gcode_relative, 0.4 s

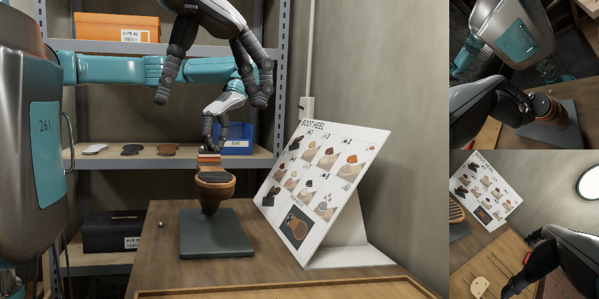R 387 -310 318, 0 0 -100, 100 0 0, 96, tips 15 -12 123, 21 106 124, 4 106 125. L 483 97 201, -1 -1 -100, 85 52 -1, 10, tips 15 -31 125, 25 -56 126, 6 -56 126. Base. Camera 308 -702 314, 24 96 -15, 97 -24 2

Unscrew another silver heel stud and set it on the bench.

T2 G91 G1 X0.1 Y0.2 Z-0.7 A-0.1 B-0.3 C20.6 S0.0
T2 M100 (thumb) 0.3 -8.0 -1.5
T2 M100 (index) -1.2 6.8 -1.0
T2 M100 (middle) 0.1 1.4 -1.8
